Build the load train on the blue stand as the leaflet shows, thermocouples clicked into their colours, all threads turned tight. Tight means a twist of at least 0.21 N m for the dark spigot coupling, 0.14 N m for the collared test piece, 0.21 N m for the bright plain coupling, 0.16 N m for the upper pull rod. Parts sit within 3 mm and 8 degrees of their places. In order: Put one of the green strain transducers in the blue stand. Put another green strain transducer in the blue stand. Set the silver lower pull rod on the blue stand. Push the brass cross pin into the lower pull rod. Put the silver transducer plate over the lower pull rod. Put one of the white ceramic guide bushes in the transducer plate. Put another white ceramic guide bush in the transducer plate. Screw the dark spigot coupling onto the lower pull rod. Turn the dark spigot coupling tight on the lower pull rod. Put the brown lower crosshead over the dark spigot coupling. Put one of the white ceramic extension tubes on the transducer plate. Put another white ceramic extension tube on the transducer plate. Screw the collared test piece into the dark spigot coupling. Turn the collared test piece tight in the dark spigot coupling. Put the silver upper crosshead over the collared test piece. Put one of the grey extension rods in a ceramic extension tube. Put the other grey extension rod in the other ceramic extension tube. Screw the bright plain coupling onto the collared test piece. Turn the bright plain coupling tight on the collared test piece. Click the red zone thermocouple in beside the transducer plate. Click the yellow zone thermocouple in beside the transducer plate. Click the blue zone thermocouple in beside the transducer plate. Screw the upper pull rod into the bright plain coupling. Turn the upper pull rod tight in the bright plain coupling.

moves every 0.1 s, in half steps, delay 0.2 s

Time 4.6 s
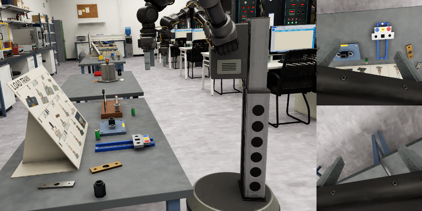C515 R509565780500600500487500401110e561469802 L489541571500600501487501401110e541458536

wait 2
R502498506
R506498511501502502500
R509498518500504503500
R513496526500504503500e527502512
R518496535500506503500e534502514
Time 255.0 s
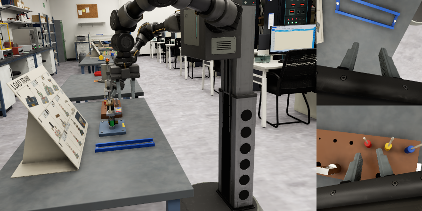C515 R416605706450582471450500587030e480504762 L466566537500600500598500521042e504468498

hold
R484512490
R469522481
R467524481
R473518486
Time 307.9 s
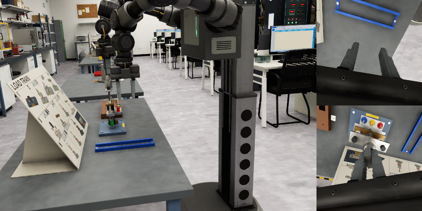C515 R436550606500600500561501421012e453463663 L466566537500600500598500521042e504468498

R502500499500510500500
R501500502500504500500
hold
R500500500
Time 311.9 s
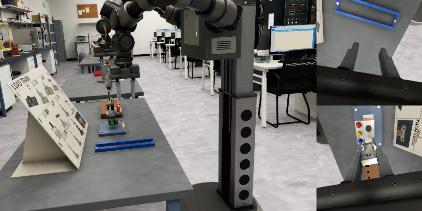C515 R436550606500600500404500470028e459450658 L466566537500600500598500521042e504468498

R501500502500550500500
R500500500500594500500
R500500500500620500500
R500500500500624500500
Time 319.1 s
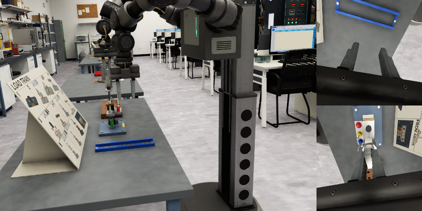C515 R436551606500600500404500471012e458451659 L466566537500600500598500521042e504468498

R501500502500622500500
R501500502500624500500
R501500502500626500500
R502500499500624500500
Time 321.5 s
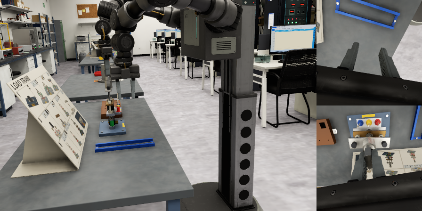C515 R436551606500600501530501405012e452465663 L466566537500600500598500521042e504468498

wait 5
R501496502500500500526
hold
hold
hold
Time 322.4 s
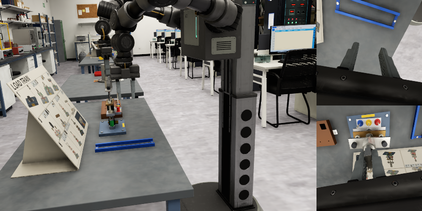C515 R436551607500600500530500404012e452465663 L466566537500600500598500521042e504468498

hold
R500502500
R500502500500474500500
R500500500500426500500
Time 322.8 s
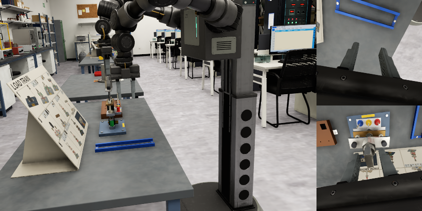C515 R436550607500600500530500404038e452465663 L466566537500600500598500521042e504468498

R500498500500390500500e511472494
R500500500500376500500
R503500500500376500500
R503500500500376500500e514470492
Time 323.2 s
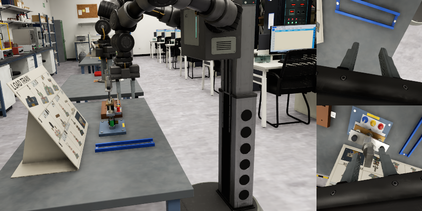C515 R436551606500600500576500435038e453462663 L466566537500600500598500521042e504468498

R498498501500376500500
R500498500500376500500
R500500500500376500500
R500500500500374500500e519470485
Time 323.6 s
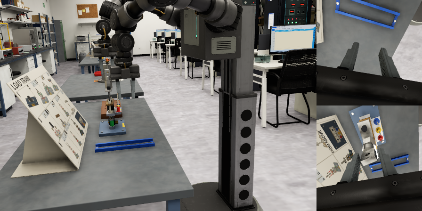C515 R436551606500600500600500507038e456456661 L466566537500600500598500521042e504468498

R500500500500376500500e514480489
R500498500500378500500e506492495
R501500502500376500500e500498500
R498500501500378500500e498500501
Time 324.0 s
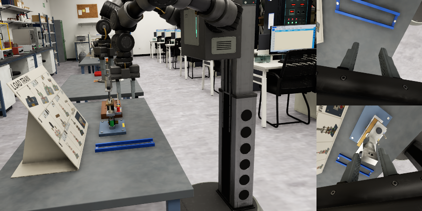C515 R436551606500600500547500588038e459451659 L466566537500600500598500521042e504468498

R500500500500404500500
R500500500500448500500
R501498502500482500462
R500498500500496500500
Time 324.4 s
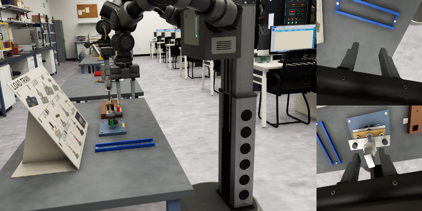C515 R436551606500600500474500597038e459451658 L466566537500600500598500521042e504468498

R500500500
hold
hold
hold
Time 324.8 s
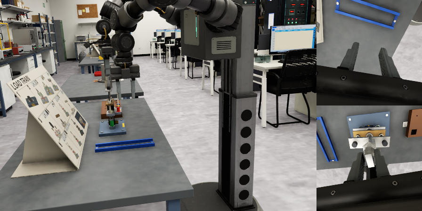C515 R436551606500600500470500596014e459451658 L466566537500600500598500521042e504468498

R500500500500526500500
R500500500500574500500
R500500500500610500500
R500500500500622500500
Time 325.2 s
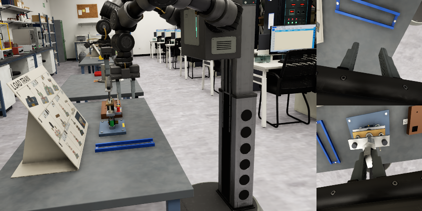C515 R436551606500600500477500597012e459451658 L466566537500600500598500521042e504468498

R500500500500624500500
R500500500500624500500e488524510
R503500500500618500500
R503500500500614500500
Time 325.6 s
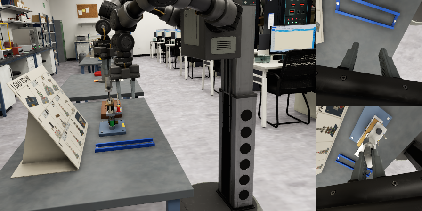C515 R436551606500600500565500576012e455457661 L466566537500600500598500521042e504468498

R500498500500586500500
R500498500500548500500
R503498500500518500500
R503498500
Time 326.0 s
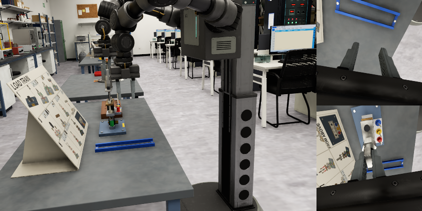C515 R436551606500600500598500520012e453462663 L466566537500600500598500521042e504468498

hold
hold
R500496500500494500500
R498494501500488500500
R498494501500488500500
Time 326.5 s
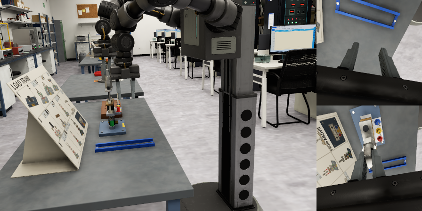C515 R436551606500600500599500513012e453463663 L466566537500600500598500521042e504468498

R500494500500492500500
R501494502
hold
R501494502500500500500
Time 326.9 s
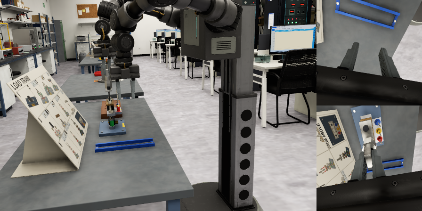C515 R436551607500600500598500520012e453462663 L466566537500600500598500521042e504468498

hold
hold
R500494500500500500526
hold
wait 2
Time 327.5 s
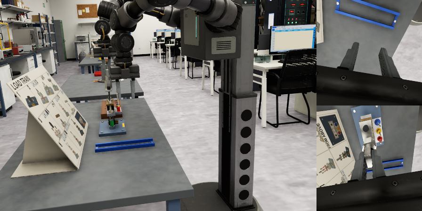C515 R436551607500600500598500521012e453462663 L466566537500600500598500521042e504468498

R503500500
hold
R500488500
R501464502
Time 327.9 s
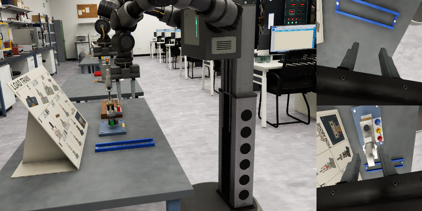C515 R436550607500600500598500521038e453462663 L466566537500600500598500521042e504468498

R500452513
R499456534e510454528
R496478562e504456553
R491498592e494474582
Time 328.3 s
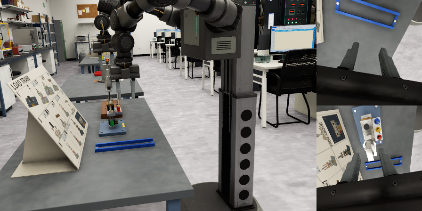C515 R436544607500600500598500521038e454458664 L466566537500600500598500521042e504468498

R491514610
R490522616
R492526614
R493528613
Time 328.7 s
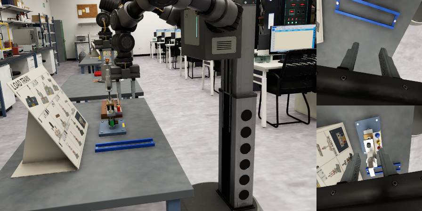C515 R435542621500600500598500521038e453452680 L466566537500600501598500521042e504468498

R493530613
R492534612
R491536610
R491540610
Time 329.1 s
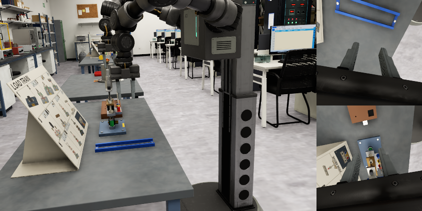C515 R433548648500600500598500521038e452456702 L466566537500600500598500521042e504468498

R493540606
R494542597
R495542576
R495540555
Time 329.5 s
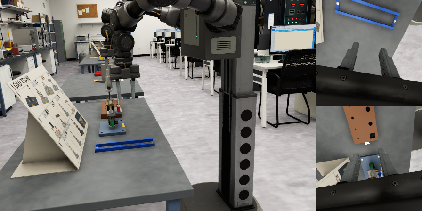C515 R431556670500600500598500521038e455462721 L466566537500600500598500521042e504468498

R497530531501500502500e505512519
R500514513
R501502502
hold
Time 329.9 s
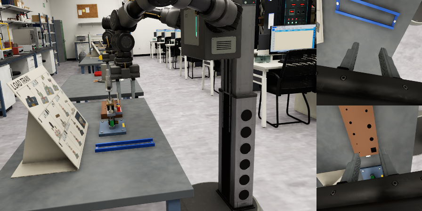C515 R430564683500600500598500521038e457468730 L466566537500600500598500521042e504468498

hold
hold
hold
hold
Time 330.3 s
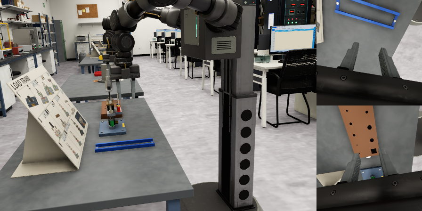C515 R430565683500600500598500521038e457468730 L466566537500600500598500521042e504468498

hold
hold
hold
hold
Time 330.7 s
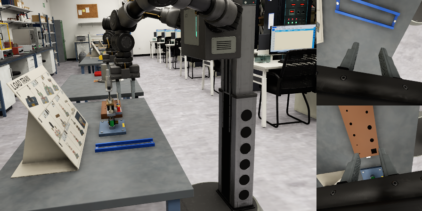C515 R430565683500600500598500521038e457467730 L466566537500600500598500521042e504468498

hold
hold
hold
hold
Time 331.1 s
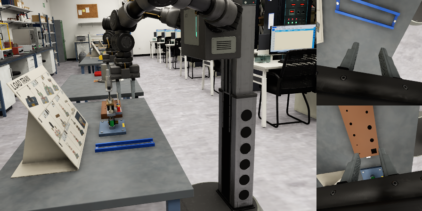C515 R430565683500600500598500521038e457467730 L466566537500600500598500521042e504468498

done
